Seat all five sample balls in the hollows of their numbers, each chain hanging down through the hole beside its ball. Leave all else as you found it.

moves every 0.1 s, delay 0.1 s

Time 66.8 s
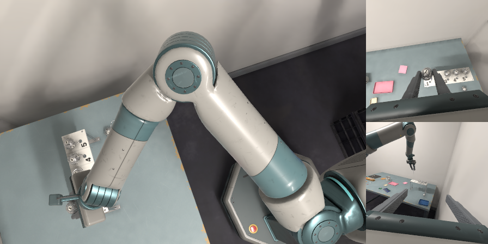C578 R559705401419526447446501584128e666728383 L418741239451585483466500594038e498633300

L504500498
L506500496
L507501495
L507501495
L507502495
L507502495
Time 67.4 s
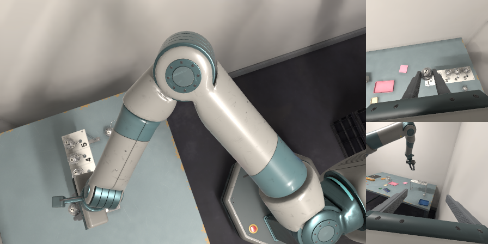C578 R559705401419526447446501584128e666728383 L420742237451585483466500594038e498634300

L506502496
L504503497
L503504498
L502504499
L501505499
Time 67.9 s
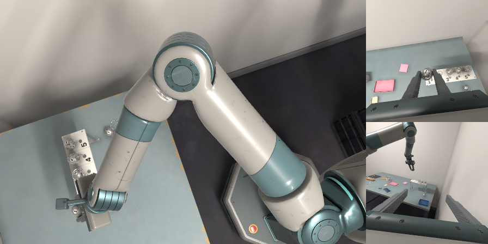C578 R559705401419526447446501584128e666728383 L421744236451585483466500594038e497636301

L501505500
L500504502
L499502504
L498500500
L498499495
